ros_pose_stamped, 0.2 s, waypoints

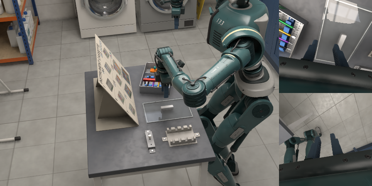R 292 -387 951, -1 0 -100, -14 -99 0, 26. L 371 167 892, 0 0 -100, -20 98 0, 42. Base. Camera 385 1587 1968, 6 -79 -60, -100 -3 -5
right_pose: {position: {x: 0.2925, y: -0.3871, z: 0.9515}, orientation: {x: 0.998, y: -0.071, z: -0.003, w: 0.001}}
right_gripper: {position: 0.0263}
left_pose: {position: {x: 0.3710, y: 0.1670, z: 0.8918}, orientation: {x: 0.099, y: -0.995, z: 0.002, w: 0.000}}
left_gripper: {position: 0.0418}
base: {forward: 0.0000, left: 0.0000, turn_left: 0.000}

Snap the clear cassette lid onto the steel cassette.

right_pose: {position: {x: 0.2925, y: -0.3871, z: 0.9515}, orientation: {x: 0.997, y: -0.072, z: 0.001, w: 0.005}}
left_pose: {position: {x: 0.3648, y: 0.2062, z: 0.8888}, orientation: {x: 0.094, y: -0.996, z: -0.003, w: 0.004}}
base: {forward: 0.0001, left: 0.0001, turn_left: 0.000}
